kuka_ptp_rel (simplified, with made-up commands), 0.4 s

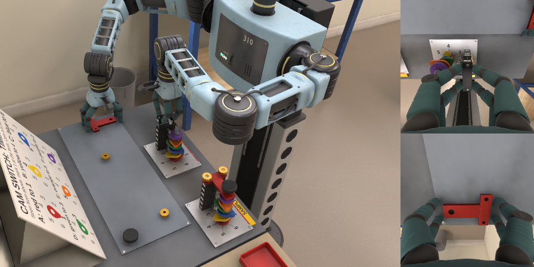R joints 75 64 -96 111 -104 74 -126, 424 -272 17, 1 0 -100, 100 -9 1, 96, tips 19 -56 131, 19 56 131, -19 56 131, -19 -56 131. L joints 87 7 -89 109 -92 91 6, 310 -65 139, -1 0 -100, -11 -99 0, 13, tips 18 15 131, 19 -15 131, -19 -15 132, -19 15 131. Torso joints 730. Camera 853 699 887, -50 -56 -65, -79 60 9

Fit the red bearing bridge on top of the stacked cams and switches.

L: PTP_REL {A1 -1.20, A2 0.02, A3 -1.72, A4 -0.20, A5 -1.72, A6 -1.39, A7 -0.13}
L: GRIP(0.0)
